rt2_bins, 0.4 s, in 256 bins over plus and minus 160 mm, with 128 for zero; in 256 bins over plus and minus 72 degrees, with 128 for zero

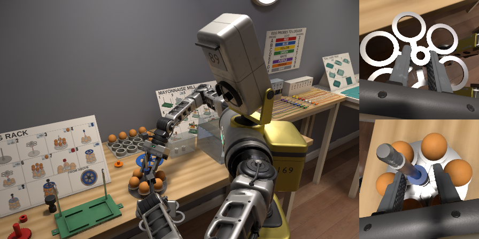R 391 -162 956, 32 52 -79, 85 -53 0, 40. L 304 92 988, 3 -72 -70, -100 -3 0, 23. Base. Camera 198 770 1617, 6 -91 -41, -100 -7 0

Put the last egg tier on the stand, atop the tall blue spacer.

0 114 96 169 128 128 124 162 150 82 160 128 128 147 255 128 128 128
